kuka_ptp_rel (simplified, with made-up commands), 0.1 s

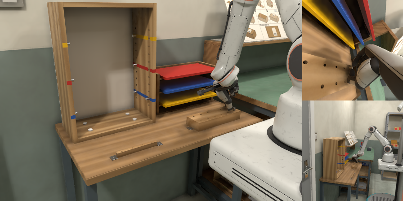R joints 21 39 122 -148 48 120, 568 -319 50, -4 -48 -88, 85 -48 22, 4, tips 25 48 154, 26 85 156, 9 62 105, -14 57 94, -30 56 84. Torso joints 515. Base. Camera -181 561 480, 80 -49 -35, -52 -85 0

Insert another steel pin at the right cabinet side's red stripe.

PTP_REL {A1 0.08, A2 -0.02, A3 -0.03, A4 -0.04, A5 -0.06, A6 -0.01}
GRIP(0.0)
